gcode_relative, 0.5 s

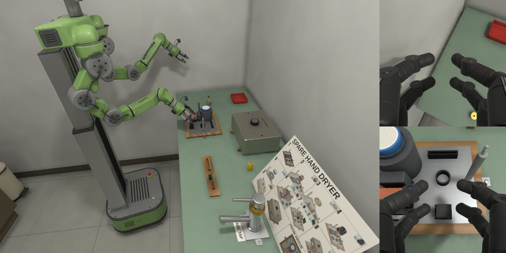R 521 -121 96, 67 -13 -73, -19 -98 0, 36, tips 19 -26 147, 18 26 147, -18 26 146, -18 -26 147. L 622 370 320, 69 14 -71, 21 -98 0, 21, tips 19 18 147, 18 -18 146, -18 -18 147, -18 18 147. Base. Camera 254 -1192 807, 18 80 -58, 96 -28 -8

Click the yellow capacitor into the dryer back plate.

T1 G91 G1 X12.8 Y-29.8 Z37.7 A1.0 B4.1 C0.1 S35.8
T2 G91 G1 X0.0 Y0.0 Z0.0 A0.0 B0.0 C0.0 S20.7
